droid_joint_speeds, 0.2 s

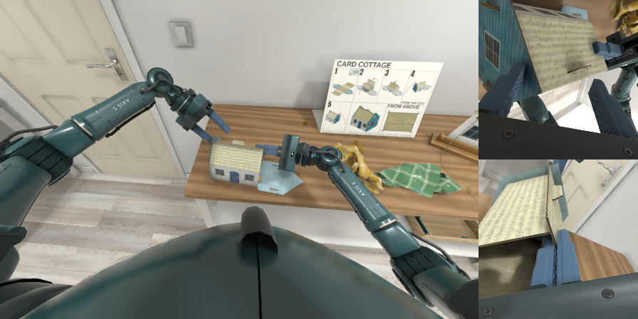R joints 24 26 -30 90 -72 50 -120, 503 -30 123, 25 96 -12, 69 -10 72, 1. L joints 64 39 -60 82 -72 78 27, 511 106 167, -10 -69 -71, -10 -71 70, 71. Torso joints 420. Base. Head 4 49. Camera 107 6 524, 65 5 -76, 8 -100 0

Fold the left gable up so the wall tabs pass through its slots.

[0.00, 0.00, 0.01, 0.00, 0.01, 0.00, -0.01, 1.00, 0.15, 0.05, -0.11, 0.06, -0.19, 0.11, 0.12, 0.36, 0.000, 0.000, 0.000, 0.00, 0.00, 0.00]
